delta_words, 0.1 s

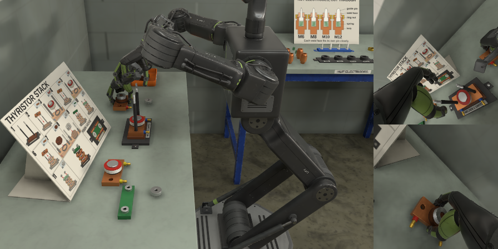R -266 735 1424, 1 100 9, -100 1 -1, 47, tips 15 17 124, 24 79 125, 7 79 125, -9 41 58, -21 40 52. L -179 547 1200, 1 98 -18, 100 0 4, 67, tips 15 -5 124, 24 -88 126, 6 -88 125, -10 -41 66, -21 -39 59. Base. Camera 755, 1 51 86, 100 -2 0

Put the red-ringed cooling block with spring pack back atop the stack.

R left 1 up 48 near 2 tipaway 0 close 15t504543484i498475494m499478493r499501499l500500500 L left 7 up 13 near 44 tipaway 1 open 1t500500500i500500500m500499500r500500500l500500500 B500500500
